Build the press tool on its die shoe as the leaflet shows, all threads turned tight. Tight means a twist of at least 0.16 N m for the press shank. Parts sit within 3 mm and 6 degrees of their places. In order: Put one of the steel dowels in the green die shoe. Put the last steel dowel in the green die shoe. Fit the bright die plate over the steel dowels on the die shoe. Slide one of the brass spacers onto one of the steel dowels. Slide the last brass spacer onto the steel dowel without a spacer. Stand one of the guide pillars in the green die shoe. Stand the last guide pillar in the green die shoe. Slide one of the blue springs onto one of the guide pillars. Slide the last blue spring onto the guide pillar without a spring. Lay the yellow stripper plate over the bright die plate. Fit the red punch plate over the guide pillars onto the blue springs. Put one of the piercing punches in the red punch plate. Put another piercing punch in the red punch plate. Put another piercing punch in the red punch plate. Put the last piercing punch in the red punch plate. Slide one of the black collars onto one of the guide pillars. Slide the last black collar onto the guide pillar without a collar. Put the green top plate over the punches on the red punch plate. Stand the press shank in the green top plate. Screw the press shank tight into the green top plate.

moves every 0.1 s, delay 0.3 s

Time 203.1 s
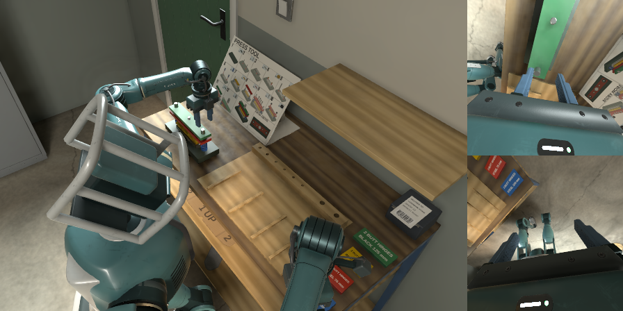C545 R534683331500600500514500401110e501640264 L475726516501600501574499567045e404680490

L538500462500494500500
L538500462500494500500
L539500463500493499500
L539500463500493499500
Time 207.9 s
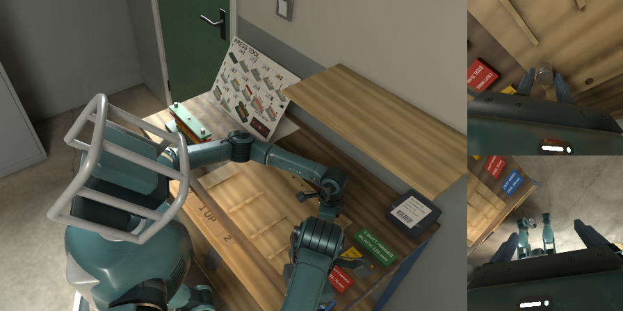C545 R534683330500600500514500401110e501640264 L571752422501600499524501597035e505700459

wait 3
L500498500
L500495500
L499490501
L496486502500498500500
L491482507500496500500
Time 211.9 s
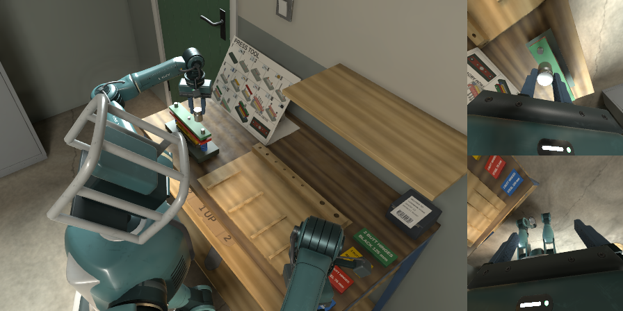C545 R534683331500600500514500401110e501641264 L466716523501600501400501507030e401678488

L490507512501494500500
L496505505
L499503502500499500500
hold
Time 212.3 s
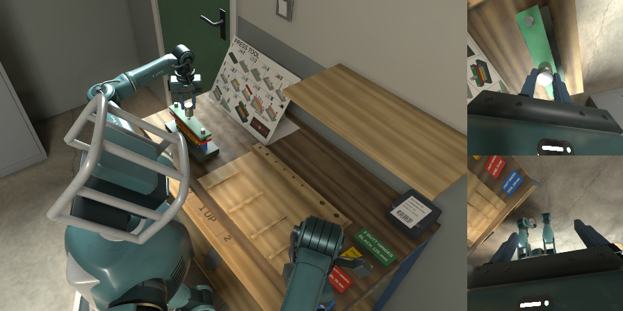C545 R534683331500600500514500401110e501641264 L458720533501600501400501491030e399677487

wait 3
L500500499
L501501499
L501502499499500500500
L501504498
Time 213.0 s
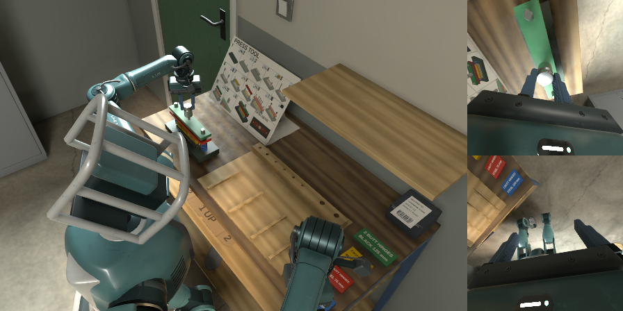C545 R534683331500600500514500401110e501641264 L457721534501600501401501489030e399677487

L500505499
L500505500
L500504500
hold
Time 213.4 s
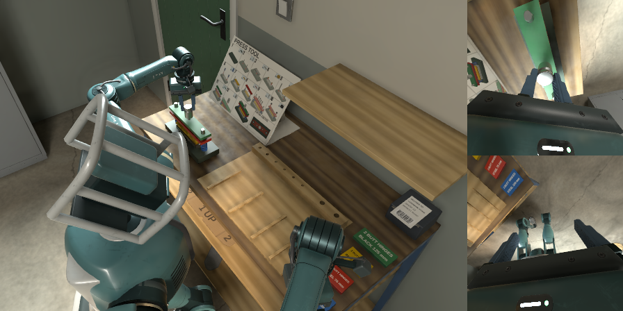C545 R534683331500600500514500401110e501641264 L457722534501600500401501490030e399677487

hold
hold
L500500500
L500501500
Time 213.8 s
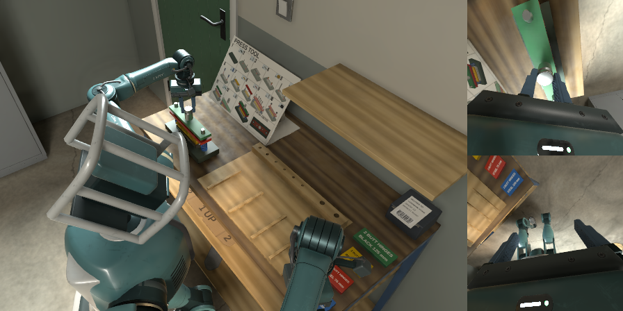C545 R534683331500600500514500401110e501641264 L457724533501600500401501490030e399677487

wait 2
L500501500500513500500e498504499
L500501500500528500500
L501501500500542500500
L501501500500552500500e501503501
L501501500500556500500
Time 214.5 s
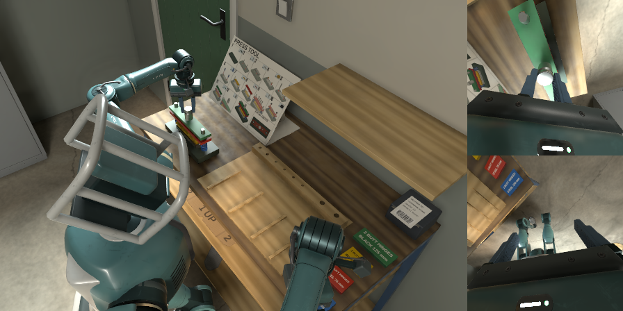C545 R534683330500600500514500401110e501641264 L457724533501600500400501502030e399677487

L501501500500557500500
L501501500500558500500e500501500
L501501500500558500500
L501501499500557500500e499505500
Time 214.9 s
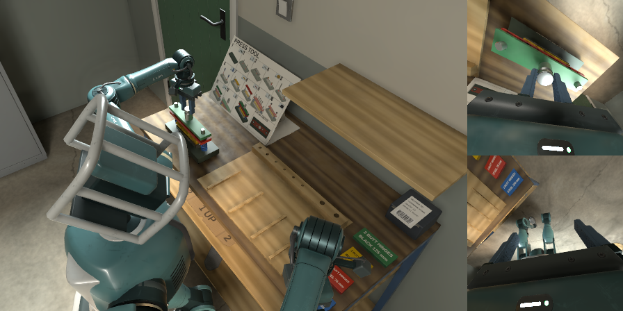C545 R534683330500600500514500401110e501641264 L457724534501600500427500569030e399678487

L501501499500557500500
L501501499500558500500
L501501499500558500500e500501500
L501501499499557500500
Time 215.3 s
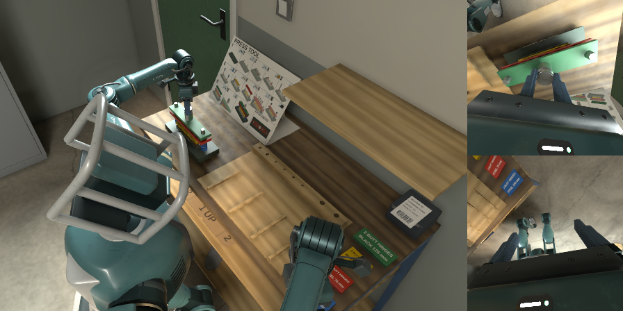C545 R534683331500600500514500401110e501640264 L457724534501600501502499600030e398679487

L501501499499557500500
L501501498499558500500e501503501
L501501498499557500500
L501501498499553500500
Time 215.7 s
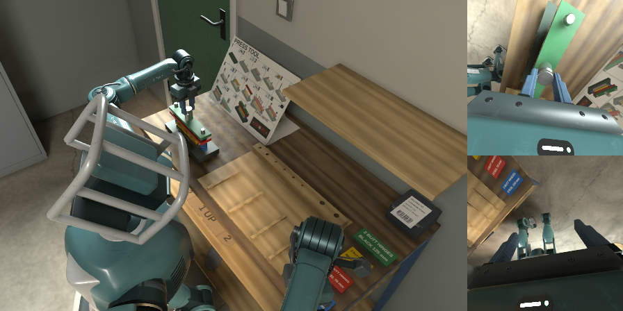C545 R534683330500600500514500401110e501641264 L457725534501600501575499566030e399679487

L501501498499548500500e500501500
L501501498500540500500
L500501498500530500500
L500501499499517501500
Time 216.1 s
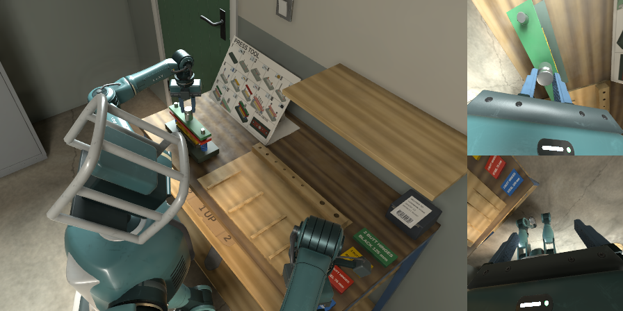C545 R534683331500600500514500401110e501641264 L457725534501600501600499493030e398680487

L500501499499506501500
hold
L500501498500500500500
hold
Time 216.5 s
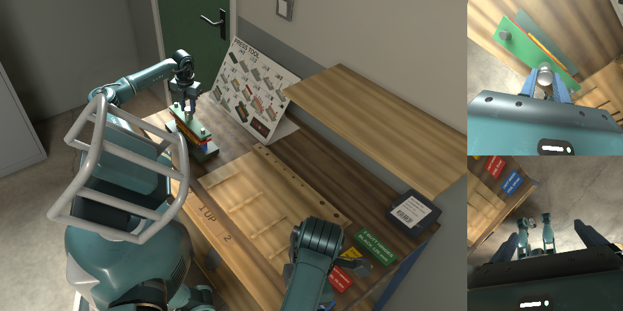C545 R534683330500600500514500401110e501641264 L457725534501600500591499458030e399680487

hold
L500499500500500500500
hold
hold
hold
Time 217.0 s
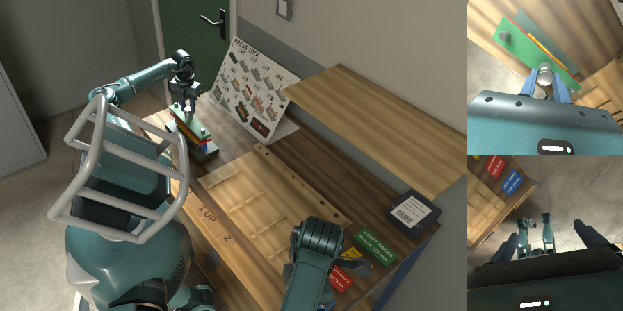C545 R534683331500600500514500401110e501641264 L457725534502600501590499457030e398680487

L500500499500486500510
L500502499500471500500
L500502499500457500500
L500501500500448500500e500500500
L500500500500444500500
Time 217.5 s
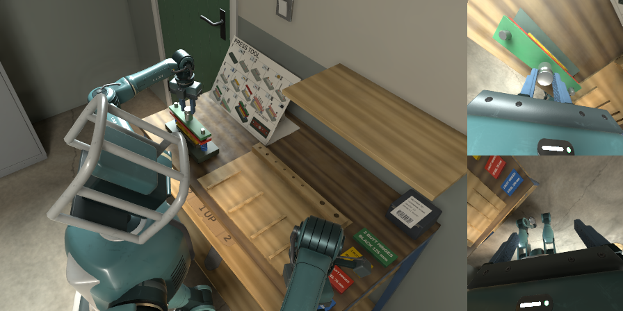C545 R534683331500600500514500401110e501641264 L457725534501600501593499464031e398680487

L500500500500443500500
L500500500500443500500e500500500
L500500500500443500500
L500500500500443500500
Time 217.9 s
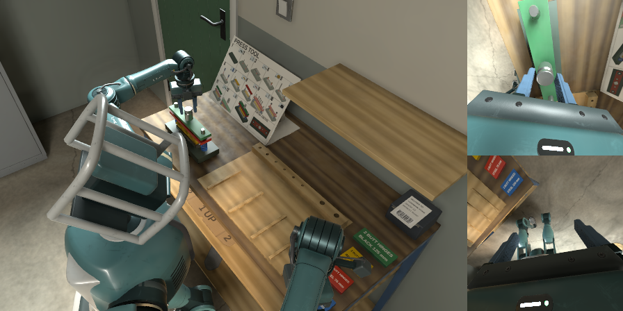C545 R534683330500600500514500401110e501641264 L457725533501600500595499532040e398679487

L500500500500443500500e500499500
L500499500500442500500
L500500500500443500500
L500500500500443500500e500499500
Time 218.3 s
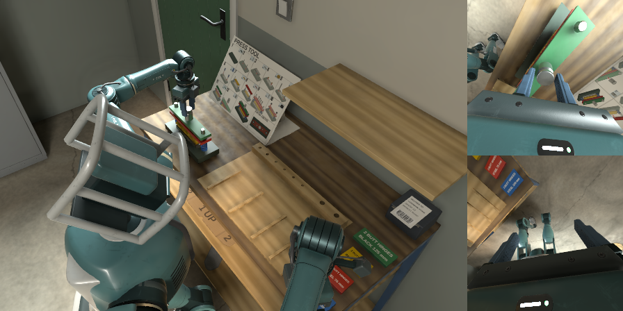C545 R534683331500600500514500401110e501641264 L457725533501600500540499591040e399678487

L500500500500443500500
L500500500500443500500
L500500500500442500500e499498499
L500500500501442500500
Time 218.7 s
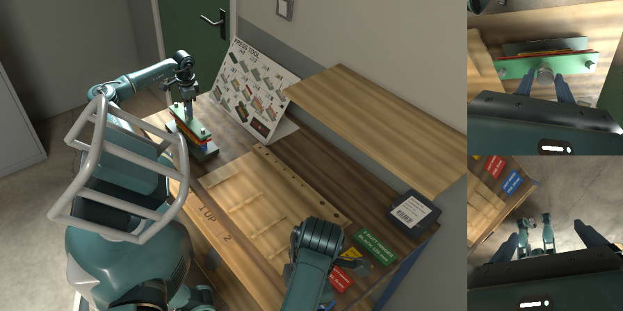C545 R534683330500600500514500401110e501641264 L457725533501600500460500592040e399677487

L500500500500443500500e500499500
L500500500500443500500
L500500500500443500500e500499500
L500500500500443500500
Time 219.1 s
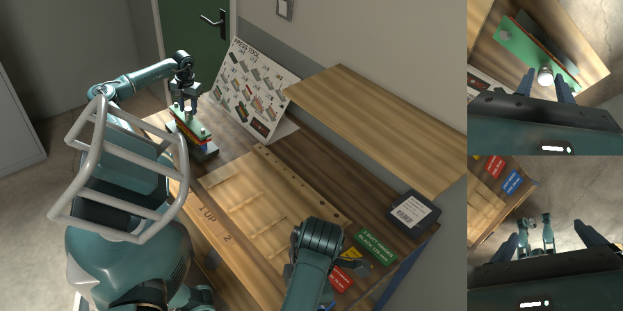C545 R534683330500600500514500401110e501641264 L457725533501600500405501531040e398677486

L500500500500443500500
L500500500500443500500e499498499
L500500500500443500500
L500500500500443500500
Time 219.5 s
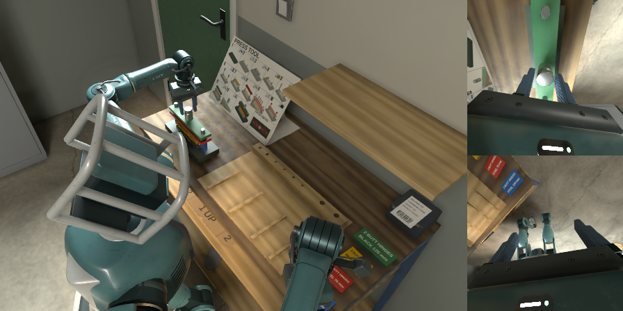C545 R534683330500600500514500401110e501640264 L457725533501600500413501451040e398676486

L500500500500444500500e501497500
L500500500500449500500
L500500500500457500500
L500500500500472500500e500500500
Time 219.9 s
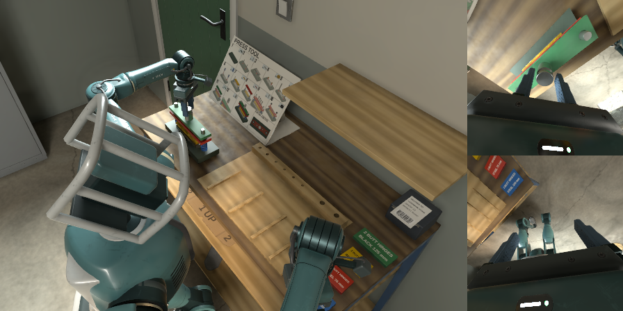C545 R534683331500600500514500401110e501640264 L457725533501600500477501403040e398674486

L500500500500486500500
L500500500500493500500
L500500500500495500500
L500500500500495500500e501492499
